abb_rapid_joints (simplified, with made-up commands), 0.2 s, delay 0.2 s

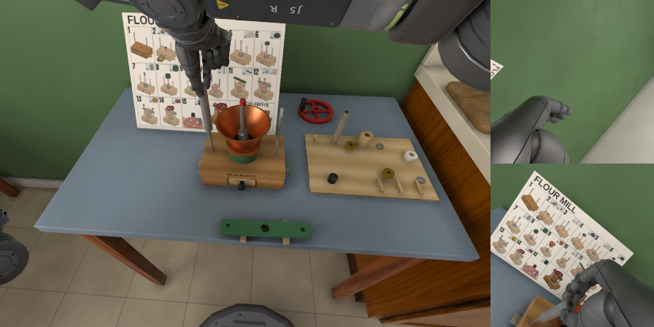R joints 122 1 -92 84 -103 85 -94, 505 114 1044, 2 3 -100, 100 -1 2, 9, tips 15 34 124, 24 57 126, 7 59 125, -10 43 56, -22 42 51. L joints -36 50 26 133 -103 -57 -41, 309 442 1122, 0 0 100, -97 -26 0, 96, tips 15 11 123, 21 -104 125, 4 -105 125, -12 -105 122, -28 -103 103. Torso joints 213. Base. Head 4 45. Camera 132 8 1292, 62 4 -79, 6 -100 -1
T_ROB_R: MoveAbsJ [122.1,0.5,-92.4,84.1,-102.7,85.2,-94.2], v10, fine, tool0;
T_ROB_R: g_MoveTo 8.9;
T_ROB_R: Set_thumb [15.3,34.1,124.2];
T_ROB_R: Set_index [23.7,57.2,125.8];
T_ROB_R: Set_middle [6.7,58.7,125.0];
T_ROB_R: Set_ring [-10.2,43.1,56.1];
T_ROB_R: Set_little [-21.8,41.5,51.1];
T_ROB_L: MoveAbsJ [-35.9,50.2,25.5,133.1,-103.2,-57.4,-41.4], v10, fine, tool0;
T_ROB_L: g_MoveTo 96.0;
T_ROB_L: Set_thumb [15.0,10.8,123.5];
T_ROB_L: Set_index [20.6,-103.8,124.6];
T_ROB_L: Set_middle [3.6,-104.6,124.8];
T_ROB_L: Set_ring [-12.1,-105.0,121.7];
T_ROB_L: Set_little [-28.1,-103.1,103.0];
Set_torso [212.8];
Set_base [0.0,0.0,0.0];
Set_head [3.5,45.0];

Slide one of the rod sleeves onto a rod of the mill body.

T_ROB_R: MoveAbsJ [117.9,0.6,-96.3,88.1,-107.5,82.1,-89.0], v150, fine, tool0;
T_ROB_R: g_MoveTo 0.0;
T_ROB_R: Set_thumb [15.9,51.0,118.2];
T_ROB_R: Set_index [21.5,47.7,122.4];
T_ROB_R: Set_middle [6.3,50.8,121.2];
T_ROB_R: Set_ring [-10.5,42.7,55.5];
T_ROB_R: Set_little [-21.1,40.7,51.4];
T_ROB_L: Set_thumb [15.3,10.6,123.5];
T_ROB_L: Set_index [20.9,-104.2,124.3];
T_ROB_L: Set_middle [3.6,-105.2,125.0];
T_ROB_L: Set_little [-28.0,-102.9,103.7];
Set_base [0.0,-0.1,0.0];
